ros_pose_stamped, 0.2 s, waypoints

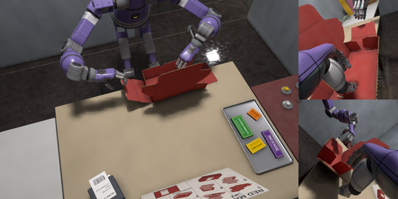R 551 -217 936, 23 40 -89, -6 92 39, 60, tips 15 9 124, 21 84 125, 4 84 125, -13 84 121. L 503 142 907, -3 -22 -98, -62 77 -15, 40, tips 15 -19 124, 21 -74 125, 4 -74 125, -13 -75 122. Base. Camera 1242 -225 1889, -50 12 -86, 27 96 -2
right_pose: {position: {x: 0.5509, y: -0.2165, z: 0.9362}, orientation: {x: -0.007, y: 0.972, z: 0.203, w: 0.121}}
right_gripper: {position: 0.0601}
right_thumb: {thumb_x: 0.0151, thumb_y: 0.0093, thumb_z: 0.1243}
right_index: {index_x: 0.0206, index_y: 0.0844, index_z: 0.1252}
right_middle: {middle_x: 0.0041, middle_y: 0.0845, middle_z: 0.1250}
right_ring: {ring_x: -0.0127, ring_y: 0.0843, ring_z: 0.1212}
left_pose: {position: {x: 0.5032, y: 0.1415, z: 0.9072}, orientation: {x: 0.322, y: -0.940, z: 0.098, w: 0.049}}
left_gripper: {position: 0.0397}
left_thumb: {thumb_x: 0.0154, thumb_y: -0.0195, thumb_z: 0.1241}
left_index: {index_x: 0.0210, index_y: -0.0741, index_z: 0.1252}
left_middle: {middle_x: 0.0042, middle_y: -0.0743, middle_z: 0.1252}
left_ring: {ring_x: -0.0126, ring_y: -0.0746, ring_z: 0.1217}
base: {forward: 0.0000, left: 0.0000, turn_left: 0.000}

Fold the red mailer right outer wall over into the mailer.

right_pose: {position: {x: 0.5519, y: -0.2337, z: 0.9341}, orientation: {x: -0.007, y: 0.972, z: 0.199, w: 0.121}}
right_gripper: {position: 0.0600}
right_thumb: {thumb_x: 0.0154, thumb_y: 0.0094, thumb_z: 0.1243}
right_index: {index_x: 0.0206, index_y: 0.0845, index_z: 0.1252}
right_middle: {middle_x: 0.0042, middle_y: 0.0846, middle_z: 0.1250}
right_ring: {ring_x: -0.0126, ring_y: 0.0844, ring_z: 0.1212}
left_pose: {position: {x: 0.4937, y: 0.1445, z: 0.9095}, orientation: {x: 0.376, y: -0.915, z: 0.119, w: 0.082}}
left_thumb: {thumb_x: 0.0154, thumb_y: -0.0187, thumb_z: 0.1240}
left_index: {index_x: 0.0210, index_y: -0.0739, index_z: 0.1253}
left_middle: {middle_x: 0.0042, middle_y: -0.0748, middle_z: 0.1249}
left_ring: {ring_x: -0.0127, ring_y: -0.0750, ring_z: 0.1217}
base: {forward: 0.0001, left: 0.0000, turn_left: 0.000}
